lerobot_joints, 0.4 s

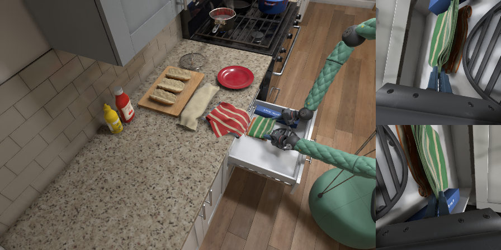R joints 44 27 -116 74 -29 -55 41, 671 -145 59, 83 6 -56, 56 1 83, 4. L joints -1 2 -22 69 -1 -9 -76, 676 24 54, 79 -30 -53, -55 0 -83, 4. Torso joints 866. Base. Camera 563 1065 1366, 37 -53 -76, -87 -48 -8
{"right_j1.pos": 44.2, "right_j2.pos": 26.8, "right_j3.pos": -116.2, "right_j4.pos": 74.3, "right_j5.pos": -29.5, "right_j6.pos": -55.5, "right_j7.pos": 41.3, "right_grip.pos": 4, "left_j1.pos": -1.3, "left_j2.pos": 2.2, "left_j3.pos": -21.9, "left_j4.pos": 69.1, "left_j5.pos": -0.9, "left_j6.pos": -8.5, "left_j7.pos": -75.6, "left_grip.pos": 4, "t1.pos": 866.3, "forward.pos": 0.0, "left.pos": 0.0, "turn_left.pos": 0.0}

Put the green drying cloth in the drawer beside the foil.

{"right_j1.pos": 44.1, "right_j2.pos": 26.7, "right_j3.pos": -116.2, "right_j4.pos": 74.1, "right_j5.pos": -29.7, "right_j6.pos": -55.8, "right_j7.pos": 41.2, "right_grip.pos": 16, "left_j1.pos": -1.3, "left_j2.pos": 2.1, "left_j3.pos": -21.9, "left_j4.pos": 69.1, "left_j5.pos": -1.0, "left_j6.pos": -8.6, "left_j7.pos": -75.6, "left_grip.pos": 16, "t1.pos": 866.3, "forward.pos": 0.0, "left.pos": -0.1, "turn_left.pos": 0.0}
